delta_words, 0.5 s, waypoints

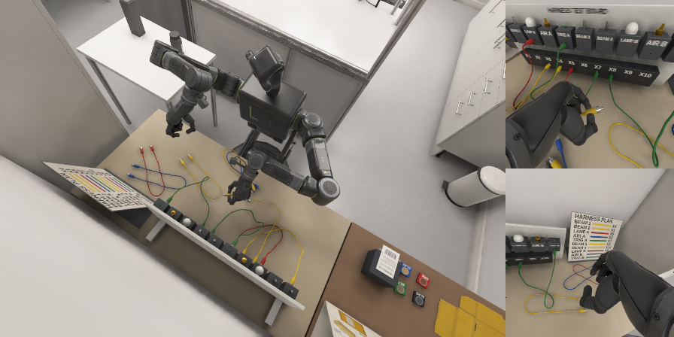R -196 783 514, 11 96 -25, -91 0 -41, 13, tips 17 27 106, 17 66 108, 6 44 74, -10 40 66, -21 39 59. L -17 1010 355, -54 84 2, -5 -6 100, 1, tips 18 -35 106, 19 -57 108, 7 -45 63, -10 -42 56, -22 -41 51. Base. Camera 1105, 8 89 44, 100 -9 0

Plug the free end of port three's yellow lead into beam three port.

R right 0 close 1t500500500i500500500m500500500r500500500l500500500 L right 17 up 36 near 60 tipaway 2 ccw 35 tipright 1 close 1t503482489i504519487m500500500r500500500l500500500 B500500500
